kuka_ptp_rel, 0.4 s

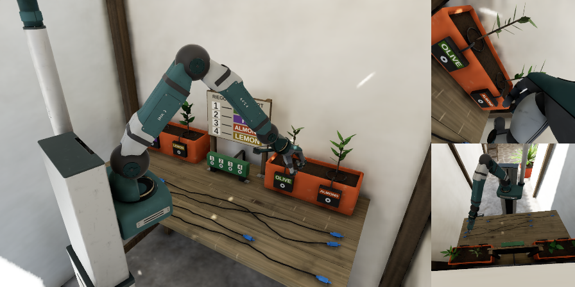R joints 22 31 111 -9 -37, 612 -236 230, 10 -43 -90, 99 11 6, 12, tips 17 27 105, 18 64 107, 6 44 74. Torso joints 739. Base. Camera -237 -739 847, 58 67 -46, 75 -66 -1

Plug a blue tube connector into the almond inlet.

PTP_REL {A1 4.12, A2 13.50, A3 -8.52, A4 -7.67, A5 -9.66}
GRIP(14.8)
